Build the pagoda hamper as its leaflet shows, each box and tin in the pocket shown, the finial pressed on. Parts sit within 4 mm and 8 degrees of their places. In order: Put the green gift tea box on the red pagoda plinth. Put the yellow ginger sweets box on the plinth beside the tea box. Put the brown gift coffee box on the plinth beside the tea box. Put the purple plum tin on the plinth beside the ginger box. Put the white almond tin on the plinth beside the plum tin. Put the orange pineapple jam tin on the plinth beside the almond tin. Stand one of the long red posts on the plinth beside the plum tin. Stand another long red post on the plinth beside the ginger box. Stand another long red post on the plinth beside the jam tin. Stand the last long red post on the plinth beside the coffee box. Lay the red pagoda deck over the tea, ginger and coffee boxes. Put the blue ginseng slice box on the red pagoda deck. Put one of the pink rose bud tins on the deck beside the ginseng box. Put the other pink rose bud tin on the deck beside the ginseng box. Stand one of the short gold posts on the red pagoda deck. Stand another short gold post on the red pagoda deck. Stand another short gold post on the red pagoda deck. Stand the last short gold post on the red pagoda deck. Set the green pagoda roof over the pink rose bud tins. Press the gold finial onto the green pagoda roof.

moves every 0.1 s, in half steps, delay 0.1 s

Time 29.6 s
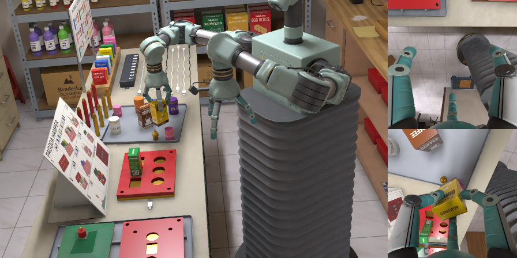C529 R443744736500600500596500471038t500473646i523513645m476515646e470692804 L506701614500600500449500586142t500582647i571459647m429459647e560660573

R445502358500416502500
R443502358500420502500
R444504360500426500500
R448504370498438502500
R457508390498452502500
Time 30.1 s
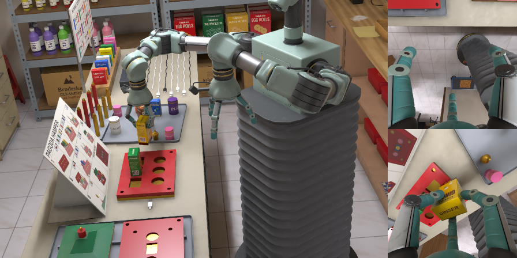C529 R430746704501600501595499532038t500473646i522513645m476514646e453690773 L506701614500600500449500586142t500582647i571459647m429459647e560660573

R470518421498468502500
R484536457i488493495m515486492
R493542484498494502500
R500536498
R502520500
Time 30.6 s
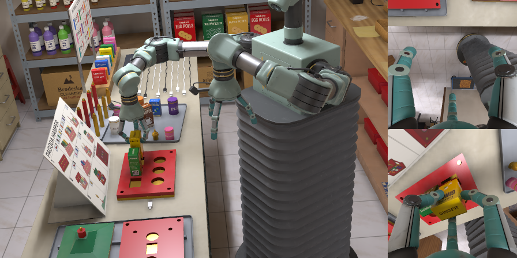C529 R424752690500600500587500550038t500473646i522514645m475514646e449692756 L506701614500600500449500586142t500582647i571459647m429459647e560660573

hold
R502500500500500500500
hold
hold
R502496502i489492496
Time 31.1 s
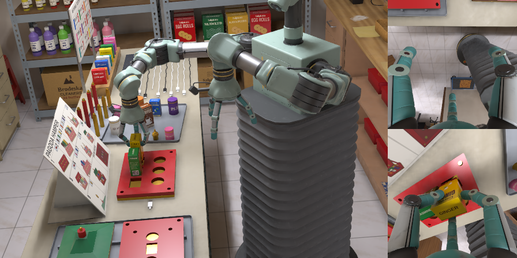C529 R424754690500600500587500550038t500473646i522514645m475514646e449694756 L506701614500600500449500586142t500582647i571459647m429459647e560660573

R502498502
R500500502500498500500
R500502502
R502504502
R502508502
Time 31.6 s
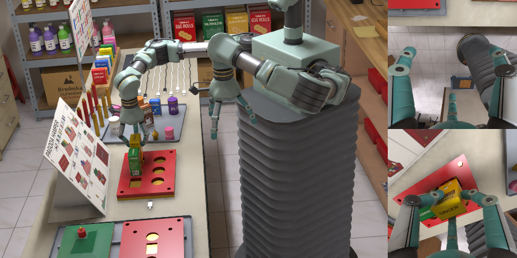C529 R423755690500600500586500550038t500473647i522513646m475514646e449694756 L506701614500600500449500586142t500582647i571459647m429459647e560660573

R502514502
R502518500i490493496
R502520500
R504516500
hold
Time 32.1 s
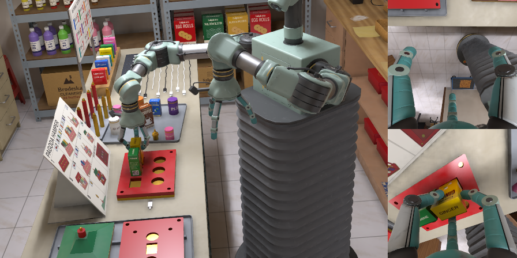C529 R423759690500600500586500551038t500473647i522513646m475514646e449696756 L506701614500600500449500586142t500582647i571459647m429459647e560660573

R504500500
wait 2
R502498500t500507498i495497498m508493497
Rt500501500i499500500m501500500
R502496500t500499500i501501500m499501500
R502494500t500498500i502501500m498501500
Rt500496500i503502500m497501500
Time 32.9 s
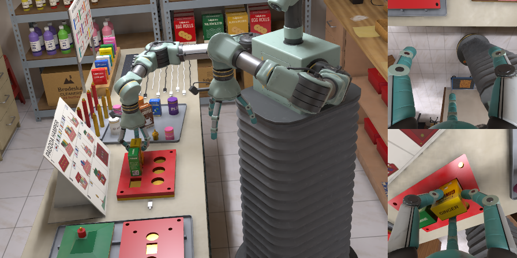C529 R423760690500600500586500550042t500471647i524514646m474516647e449697756 L506701614500600500449500586142t500582647i571459647m429459647e560660573

R504490500t500492500i507504500m493503500
R504476502m494503500
R502458504t500496499i505502500m497502500
R503440516
R503432532
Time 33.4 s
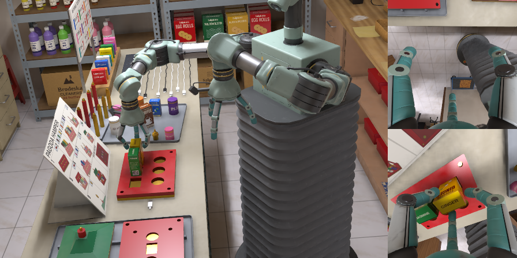C529 R423755691500600500586500551057t500463647i531518646m468518647e449695757 L506701614500600500449500586142t500582647i571459647m429459647e560660573

R503442566500498500500
R503464598
R504482628500496500500
R505492642500496500500
R505494648500494500500
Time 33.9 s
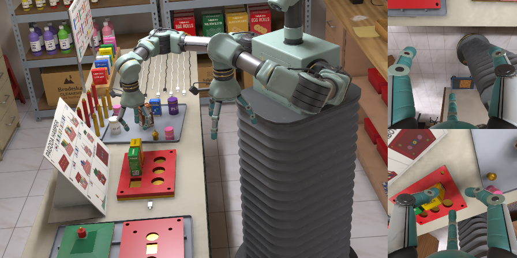C529 R424746710499600500585501552058t500463646i532518646m468519647e452689772 L506701614500600500449500586142t500582647i571459647m429459647e560660573

R505496646502494498500
R505496646502494498500
R505494644502494500500
R505494644
R504494638500496500500
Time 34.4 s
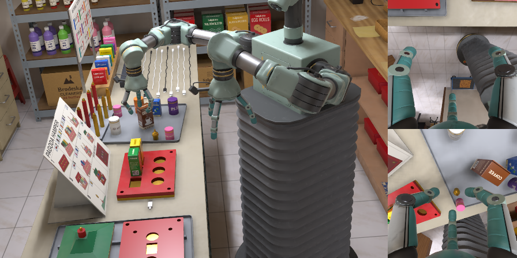C529 R424746743500600500583500556058t500463646i532518646m468519647e465689798 L506701614500600500449500586142t500582647i571459647m429459647e560660573

R505498618500496500500
R504504594
R505516558502498500500
R503526530
R502522510
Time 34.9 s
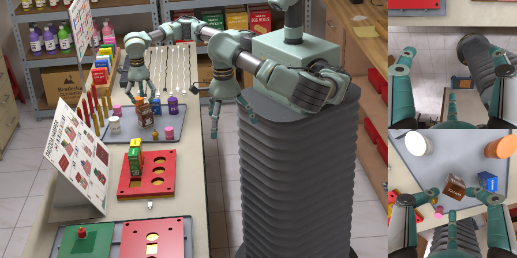C529 R425748766500600500582500558058t500463646i532518646m468519647e478691812 L506700614500600500449500586142t500582647i571459647m429459647e560660573

hold
R502500500
hold
hold
R504514498
R502532498
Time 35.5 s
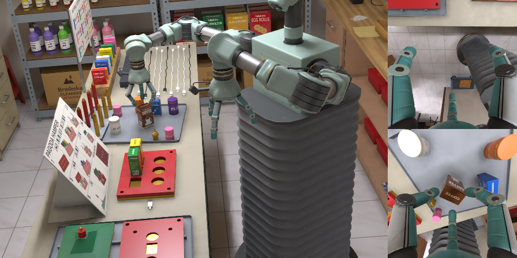C529 R425750766500600500582500558058t500463646i532518646m468519647e478692812 L506701614500600500449500586142t500582647i571459647m429459647e560660573

R502546498
R502544498
R504538498
R504528500
R504514500
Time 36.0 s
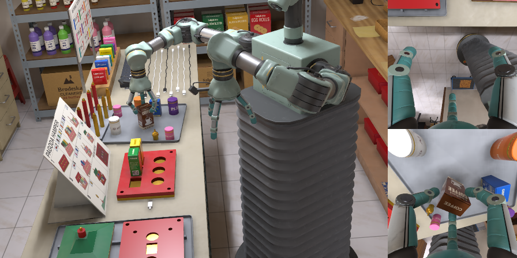C529 R425760766500600500582500558058t500463646i532518646m468519647e478694812 L506701614500600500449500586142t500582647i571459647m429459647e560660573

hold
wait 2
Rt500504500i496498500m504497500
hold
Rt500504500i496498500m504497500
Rt500504500i496498500m505498500
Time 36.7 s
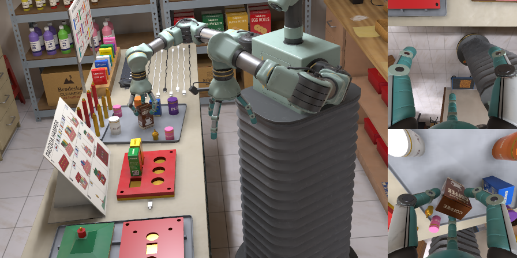C529 R425762766500600500582500558052t500466646i529517646m471517647e478694812 L506701614500600500449500586142t500582647i571459647m429459647e560660573

Rt500504500i496498500m505498500
Rt500501500i496498500m505498500
Ri499500500m501499499
Rt500505499i494497498m507496497
Rt500511497i488493495m513492494
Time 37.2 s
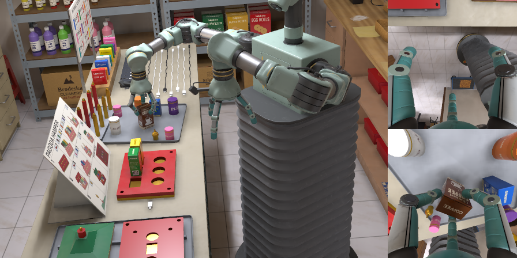C529 R425762766500600500582500558045t500468646i526515647m474515647e478694812 L506701614500600500449500586142t500582647i571459647m429459647e560660573

Rt500514496i483490493m517490493
R502488498i484491493
R502470498t500510496m517493493
R502446494500498502500i484494493
R503424484500496502500
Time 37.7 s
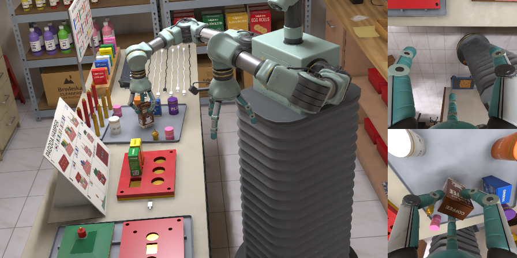C529 R425759766500600500582500558038t500473645i524512646m476512646e478694812 L506701614500600500449500586142t500582647i571459647m429459647e560660573

R504418460500492500500
R502428424500486500500
R501442390500480500500e443472439
R502454368500474500500
R501456358500468500500
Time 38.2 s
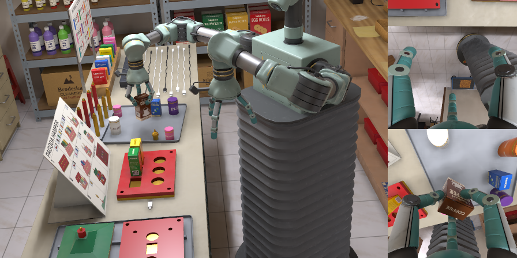C529 R425744751500600500576501566038t500473645i524512646m476513646e472690807 L506700614500600500449500586142t500582647i571459647m429459647e560660573

R503458356500464500500t500508497i483495493m517494493
R503458356500462500500
R503458356500462500500
R503458354500460500500
R503458354500458500500m518495493
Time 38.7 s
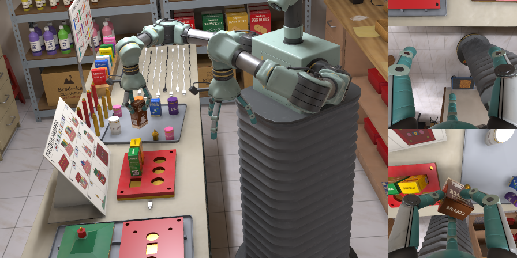C529 R424735719500600500554500584038t500473645i524513646m476513646e457683784 L506701614500600500449500586142t500582647i571459647m429459647e560660573

R503458354500458500500
R503460356498460500500
R503460356498460500500
R503460356498462502500i482495493
R503470358500466502500
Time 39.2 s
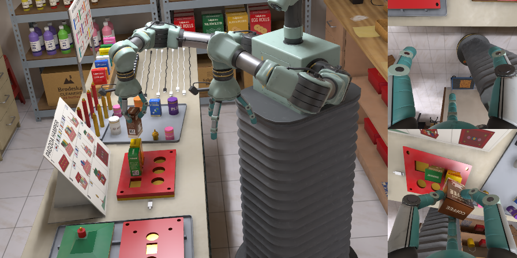C529 R424727685501600500524500597038t500474645i524513646m476513646e450676754 L506701614500600500449500586142t500582647i571459647m429459647e560660573

R504488364500470502500
R502518380500474502500
R501550402498478500500
R501584432498484500500
R500610462
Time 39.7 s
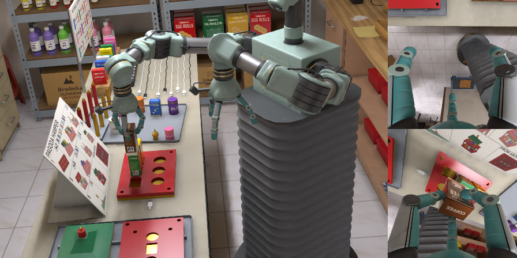C529 R424730657500600501503499600038t500474645i524513646m476513646e452674724 L506701613500600500449500586142t500582647i571459647m429459647e560660573

R501616484
R502600498t500507498i481496493
R502570502
R502540504t500506498m518496494
R502520502
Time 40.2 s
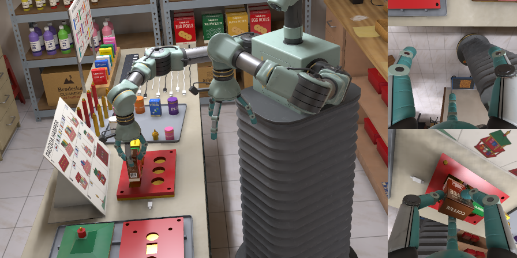C529 R424752654500600500501500600038t500474645i524514646m476513646e451688719 L506701614500600500449500586142t500582647i571459647m429459647e560660573

Rm519495493
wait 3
Rm520495492
R504496504t500505498
hold
Ri482496493m519496493
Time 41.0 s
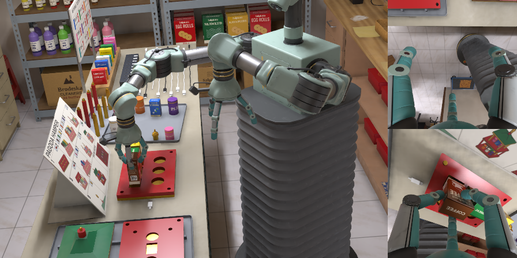C529 R424754654500600500501500600038t500474645i524514646m476514646e451690719 L506701614500600500449500586142t500582647i571459647m429459647e560660573

R502496504
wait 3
R500500502
R500502500500502500500t500504499i481496493
R500506500
R502506500
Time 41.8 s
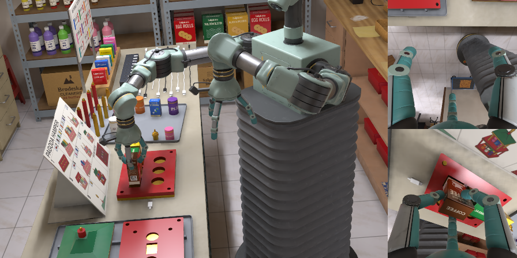C529 R424755654500600500501500600038t500474645i524514646m476514646e451691719 L506701614500600500449500586142t500582647i571459647m429459647e560660573

R502510502500502502500
R502516502
R502520504i481497493
R502520504m520496493
R502512504
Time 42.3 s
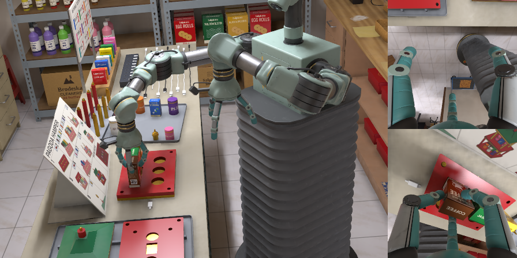C529 R424759654499600500502500600038t500474645i524514646m476514646e451693719 L506701614500600500449500586142t500582647i571459647m429459647e560660573

Rm519497493
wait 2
Rt500502499i490498497m510498497
R502498502t500499500i499500500m500500501
Rt500498500i501501500m499501500
R502496502t500497500i502502500m498502500
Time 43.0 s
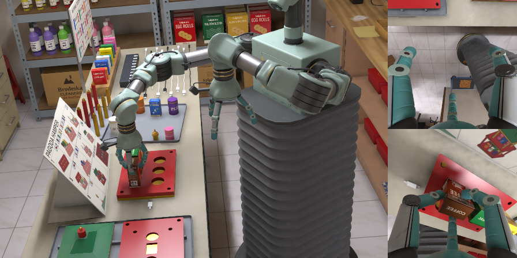C529 R423760654499600500502500600040t500473645i525514646m475514647e451694719 L506701614500600500449500586142t500582647i571459647m429459647e560660573

R502494504t500497500i502502500m497502499
R502488502t500494501i505504500m494504500
R502474502t500494501i505503500m495503500
R502456504
R505426514t500497500
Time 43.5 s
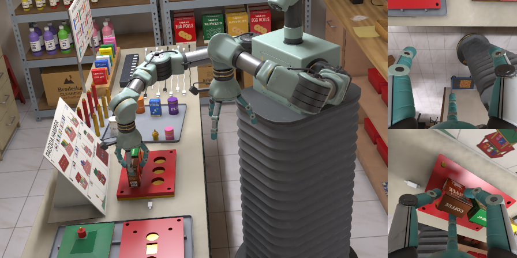C529 R423758654499600500502500600053t500466646i530518646m470518646e451693719 L506701614500600500449500586142t500582647i571459647m429459647e560660573

R507402528
R515404555500502500500t500499500e490452552
R520424585500504500500e486466583
R525460617500508498500e485486619
R530488637500508498500
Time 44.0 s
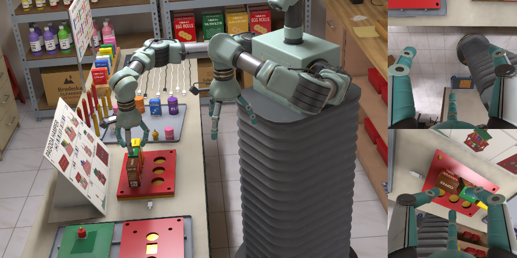C529 R425741662499600500503500600057t500464646i532518646m468518647e450683729 L506701614500600500449500586142t500582647i571459647m429459647e560660573

R533508647500510498500
R533514647500510500500
R533514647500512500500
R533516647502512498500
R535516647502512498500
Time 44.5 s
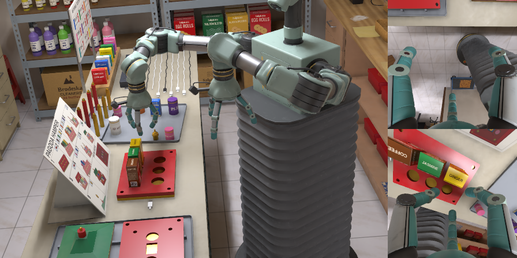C529 R432741693499600499511501599057t500464646i532518646m468518647e450683762 L506701614500600500449500586142t500582647i571459647m429459647e560660573

R535516647502512498500
R535514647500514498500
R533514647500514498500
R533514645502514500500
R533516645502512500500
